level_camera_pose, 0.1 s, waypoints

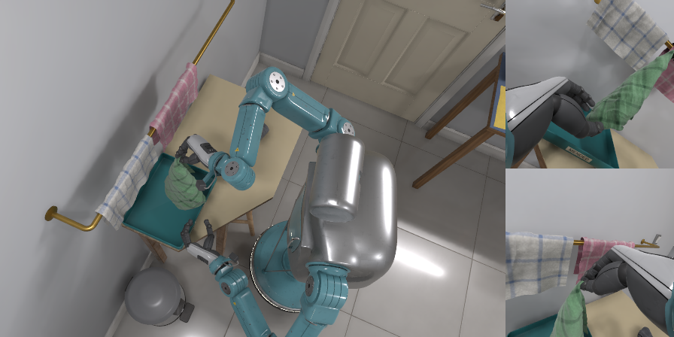R -110 1003 466, -59 81 5, -32 -29 90, 0, tips 15 41 125, 21 51 126, 4 46 125. L -61 1229 332, -7 16 99, 100 0 7, 35, tips 15 -22 124, 21 -72 125, 4 -72 125. Base. Camera 2213, 9 91 40, 100 -10 0
R472751367441581505468471590000t500500500i500500500m500500500 L485807333493516599600500507035t500500500i500500500m500500500 B500500500

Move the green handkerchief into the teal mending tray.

R471751365446583511491481598001t501513495i499490496m501496498 L491806339478514596597500523035t500499500m501500500
